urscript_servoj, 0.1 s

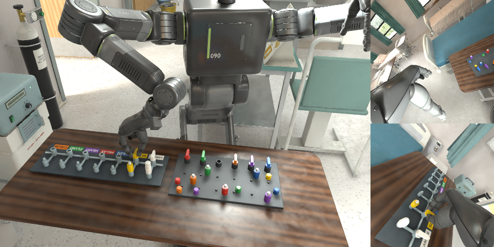R joints 118 44 -133 113 -92 97 -16, 394 -324 921, 0 -1 -100, -20 -98 1, 3, tips 15 37 124, 24 55 125, 7 54 125, -10 43 56, -22 41 51. L joints 121 65 -65 121 95 -106 56, 353 268 1226, 0 0 -100, -100 0 0, 96, tips 15 12 123, 21 -106 124, 4 -106 125, -13 -107 122, -28 -104 102. Torso joints 285. Base. Camera 1052 -239 1476, -82 8 -57, 9 100 0
servoj([2.0673, 0.7665, -2.3130, 1.9804, -1.6058, 1.6973, -0.2752]) # right
rq_move(248) # right
set_thumb([0.015, 0.037, 0.124]) # right
set_index([0.024, 0.055, 0.125]) # right
set_middle([0.007, 0.054, 0.125]) # right
set_ring([-0.010, 0.043, 0.056]) # right
set_little([-0.022, 0.041, 0.051]) # right
servoj([2.1034, 1.1294, -1.1335, 2.1061, 1.6632, -1.8581, 0.9758]) # left
rq_move(0) # left
set_thumb([0.015, 0.012, 0.123]) # left
set_index([0.021, -0.106, 0.124]) # left
set_middle([0.004, -0.106, 0.125]) # left
set_ring([-0.013, -0.107, 0.122]) # left
set_little([-0.028, -0.104, 0.102]) # left
set_torso([0.285])
set_base([0.000, 0.000, 0.0000])

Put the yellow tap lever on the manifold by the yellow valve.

servoj([2.0438, 0.7674, -2.3214, 1.9755, -1.6262, 1.6788, -0.2684]) # right
rq_move(255) # right
set_thumb([0.017, 0.056, 0.117]) # right
set_index([0.022, 0.044, 0.121]) # right
set_middle([0.005, 0.044, 0.120]) # right
servoj([2.1030, 1.1271, -1.1343, 2.1047, 1.6621, -1.8582, 0.9762]) # left
set_base([0.000, 0.000, -0.0001])
